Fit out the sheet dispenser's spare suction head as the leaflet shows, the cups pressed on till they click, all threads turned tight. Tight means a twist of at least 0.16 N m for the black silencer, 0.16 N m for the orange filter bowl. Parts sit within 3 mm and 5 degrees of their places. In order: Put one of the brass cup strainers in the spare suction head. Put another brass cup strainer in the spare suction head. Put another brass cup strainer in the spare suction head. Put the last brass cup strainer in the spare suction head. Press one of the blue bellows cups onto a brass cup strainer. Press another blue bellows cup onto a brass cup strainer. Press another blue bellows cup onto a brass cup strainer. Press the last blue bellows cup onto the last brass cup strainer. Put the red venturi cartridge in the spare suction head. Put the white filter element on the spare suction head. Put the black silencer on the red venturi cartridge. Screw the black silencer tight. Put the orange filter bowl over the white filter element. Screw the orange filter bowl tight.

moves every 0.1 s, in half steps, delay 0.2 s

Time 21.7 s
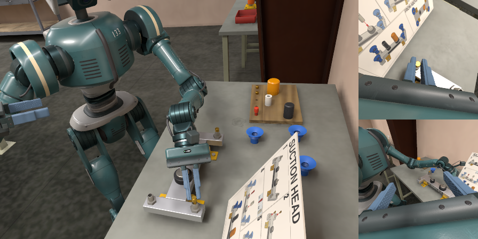C534 R407579392581518555558480421110e329623401 L490637361504566425400500495013e497623473

L498502499500500500500
L498500499
hold
hold
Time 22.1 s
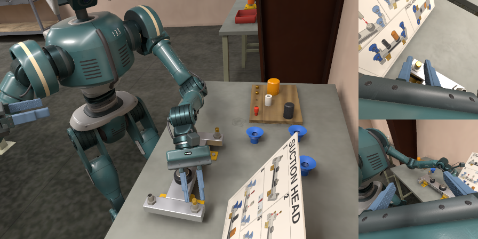C534 R407579392581518555558480421110e329623401 L491639361504567426400500495028e497624473

hold
L500486500
L503474508500498500504e501500498
L521474542500492500500
L538482581500484500500
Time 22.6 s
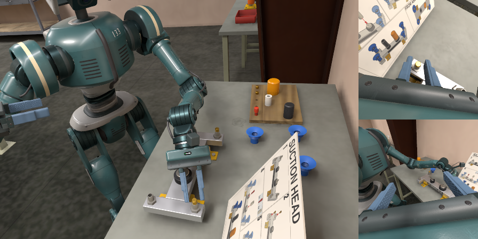C534 R407579392581518555558480421110e329623401 L491639361504567426400500495028e497624473

L551484602500480500500
L549484605500478500500
L548484603502478501500
L549486601502480501500e522520573
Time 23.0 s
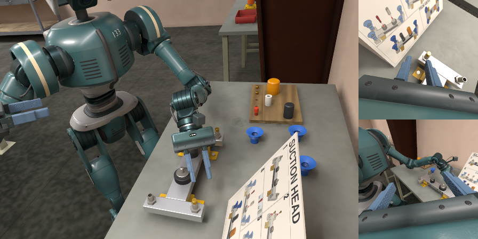C534 R407579392581518555558480421110e329623401 L498633376511566426401500485032e502628483

L552490604500480500500
L551496606500478500500
L552500604502478501500
L553504607502478501500
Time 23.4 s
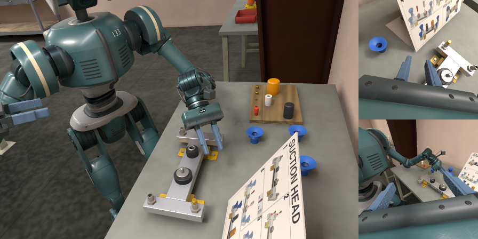C534 R407579392581518555558480421110e329623401 L509630398522566429405500470032e508633500

L553508607500480500500
L551512606500480500500e501498601
L550514603502478501500e495494601
L550516603502478501500e492484606
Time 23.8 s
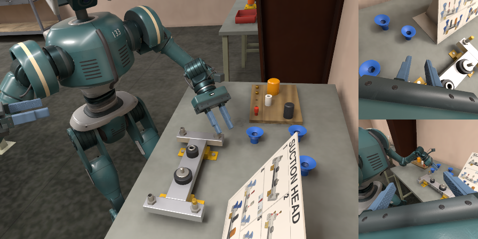C534 R407579392581518555558480421110e329623401 L520631421533567433411499455032e511634520

L552516604500478500500e488476611
L553516607501478498500e483470613
L549516605501480498500e476464608
L550516603500480500500e466462601
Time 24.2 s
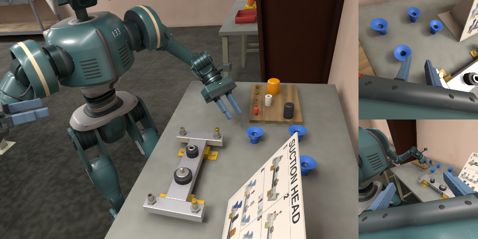C534 R407579392581518555558480421110e329623401 L529634440542567439418499443032e509631543

L550518603500478500500e455466592
L550518603500478500500e443476580
L548520603500478500500
L548520604500478500500
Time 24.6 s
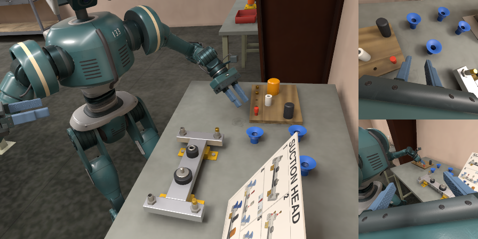C534 R407579392581518555558480421110e329623401 L541637466552567447429500430032e501623565

L549522605500478500500
L549522605500478500500
L549524605502478501500
L547522600502480501500e454492523
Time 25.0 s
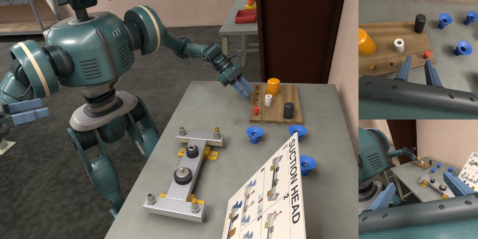C534 R407579392581518555558480421110e329623401 L552641488560567456441499420032e486621578

L536516575500484500500e468492517
L524512550500490500500
L511506525500494500500
L505502509
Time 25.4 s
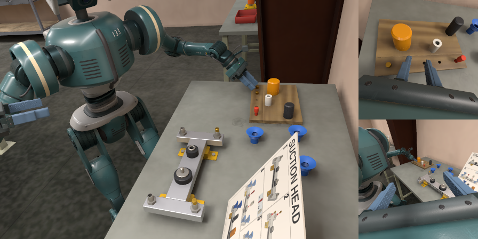C534 R407579392581518555558480421110e329623401 L561646509565567465453500412032e476620583

hold
hold
L505514498501500498500
L510526498
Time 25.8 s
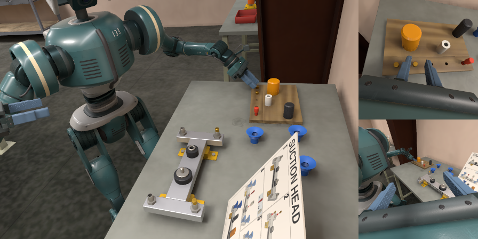C534 R407579392581518555558480421110e329623401 L563647512566567466455500411032e475620583

L510532498
L510530498
L504524500
L500516500
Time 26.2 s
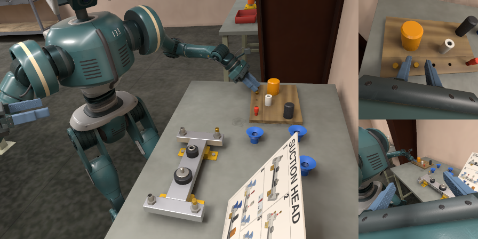C534 R407579392581518555558480421110e329623401 L565651512566567467455500411032e475621582

L500508500
hold
hold
L500500500500502500477
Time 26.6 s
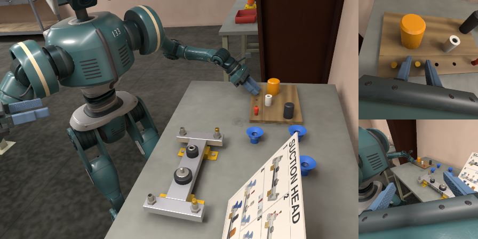C534 R407579392581518555558480421110e329623401 L565655512566567467455500411032e475623581

hold
L500500500500500500500
hold
hold
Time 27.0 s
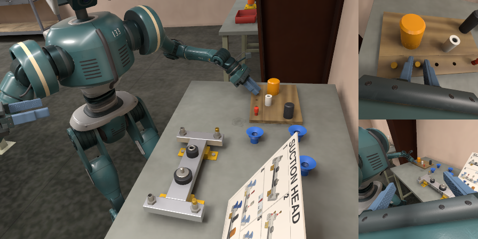C534 R407579392581518555558480421110e329623401 L565655512566567466454500411019e475622581

hold
L500500500500500500495
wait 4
L500492500
L500484500
L500476500
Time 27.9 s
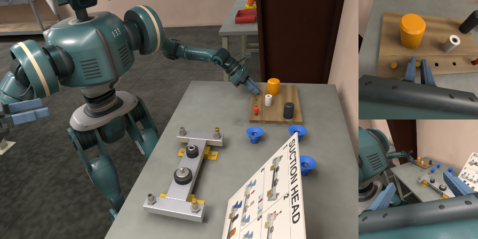C534 R407579392581518555558480421110e329623401 L565655512566567466454500411013e475622581

L496470494500502500500
L476462461500510500500e517486506
L456458428500518500500e530488500
L445456412500522500500e538492493
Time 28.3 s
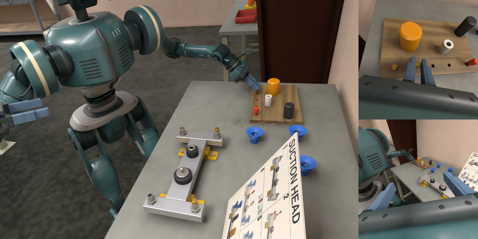C534 R407579392581518555558480421110e329623401 L565650511566567466454500411013e476621581

L442456409500524500500e548492486
L443454407500524500500e558488482
L444456409500524500500e568484476
L442454409500524500500e577476469
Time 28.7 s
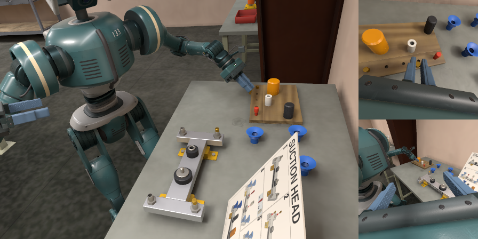C534 R407579392581518555558480421110e329623401 L553639491559567455439501420013e484619580

L442456409500524500500e585470461
L444458409500524500500e589462452
L446462415500522500500e589452448
L448470424500520500500e575458444
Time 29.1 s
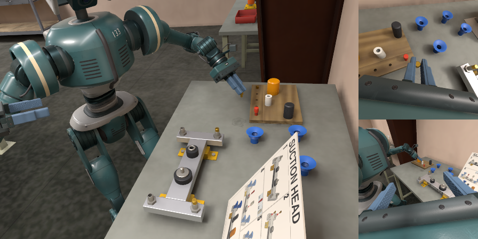C534 R407579392581518555558480421110e329623401 L540630471551567445426501432013e501614574

L454478431499518502500e554490439
L453484429499518502500e534530423
L443490417499522502500
L433496409500524500500
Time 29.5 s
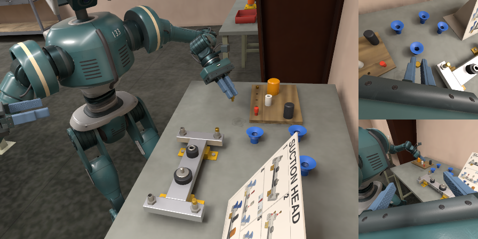C534 R407579392581518555558480421110e329623401 L529624455542567439417501444013e517608561

L428504406500524500500
L427510408500524500500
L425514407500524500500
L424516409500524500500
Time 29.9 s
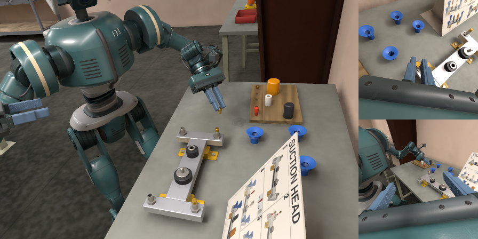C534 R407579392581518555558480421110e329623401 L515624436531567433409500459013e520620538

L423516413500524500500
L424516416500524500500
L422516415499524502500
L421514417499524502500
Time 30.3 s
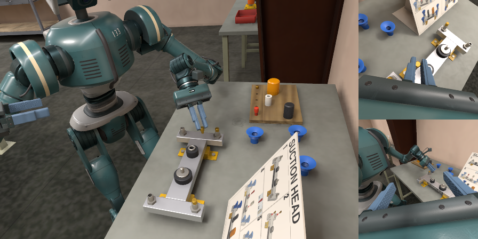C534 R407579392581518555558480421110e329623401 L498627416519567428403501475013e516628516

L421514417499524502500
L423516417498524499500
L424516420500524500500
L427514424499522502500
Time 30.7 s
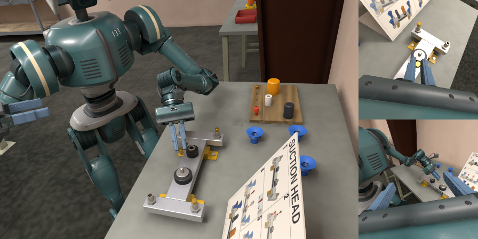C534 R407579392581518555558480421110e329623401 L481630398505567426400500493013e510630498

L439512436499518502500
L454510451499514502500
L469506466499510502500
L483504479
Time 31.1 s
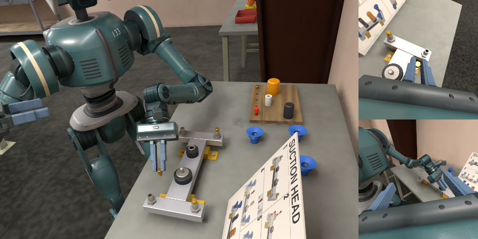C534 R407579392581518555558480421110e329623401 L466633382494567426400501509013e503628484

L492502492500502500500
hold
hold
L502500496
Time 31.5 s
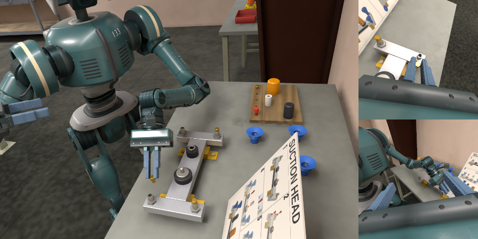C534 R407579392581518555558480421110e329623401 L463633379491567426401500512013e500627480

L496502479
L491502461
L488504462
L492504470
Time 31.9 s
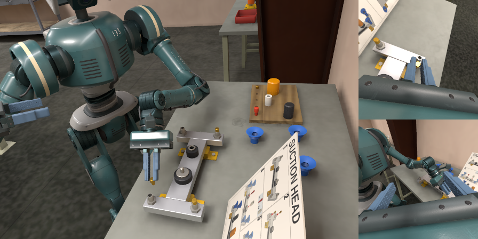C534 R407579392581518555558480421110e329623401 L463634377491567426401500512013e499627478

L495506482
L499510493
L499514497
L500514500
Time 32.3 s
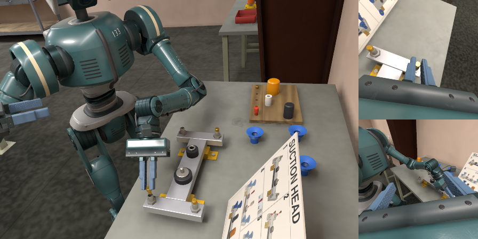C534 R407579392581518555558480421110e329623401 L460635370491567427401500512013e496625474

hold
hold
hold
L502506501
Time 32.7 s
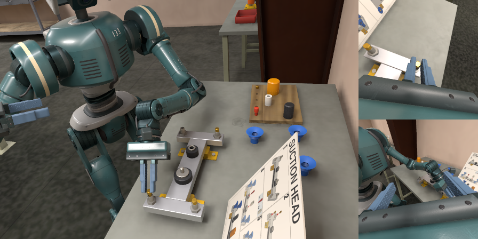C534 R407579392581518555558480421110e329623401 L460637370491567426401500512013e496626474

L502512501500500500514
L502512501
hold
L498500499
hold
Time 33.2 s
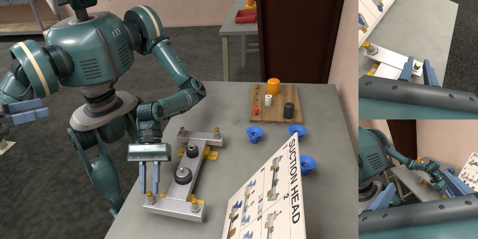C534 R407579392581518555558480421110e329623401 L461639370491567427401500512027e496626475

hold
hold
L500486500
L504474506500498500505
L526466536500492500500
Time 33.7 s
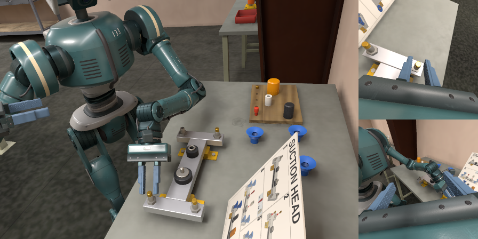C534 R407579392581518555558480421110e329623401 L460639370491567427401500512027e496626475

L552466569500484500500
L568468587500480500500
L570474588500480500500
L569480590502480501500
